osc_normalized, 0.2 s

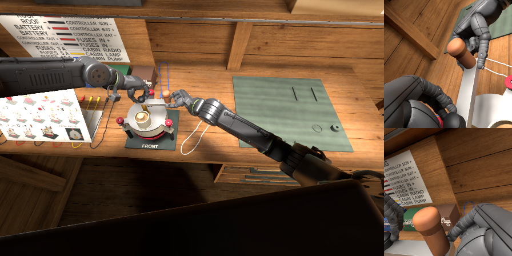R 540 20 1053, 16 85 -50, 98 -19 0, 9, tips 13 24 104, 13 54 105, 5 38 52, -9 36 47, -18 35 43. L 559 123 1074, 0 2 -100, -56 83 2, 23, tips 13 -22 105, 20 -58 105, 5 -57 105, -7 -33 49, -18 -33 44. Base. Camera 120 -9 1568, 49 -7 -87, -15 -99 0

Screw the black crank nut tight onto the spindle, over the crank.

[0.002, -0.005, -0.001, 0.000, 0.000, 0.000, 1.00, 0.000, 0.000, 0.000, 0.000, 0.000, 0.000, 0.000, 0.000, 0.000, 0.000, 0.000, 0.000, 0.000, 0.000, 0.000, -0.004, -0.005, 0.000, -0.001, 0.009, 0.326, 0.46, 0.000, 0.000, 0.000, 0.000, 0.000, 0.000, 0.000, 0.000, 0.000, 0.000, 0.000, 0.000, 0.000, 0.000, 0.000, 0.000, 0.000, 0.000]
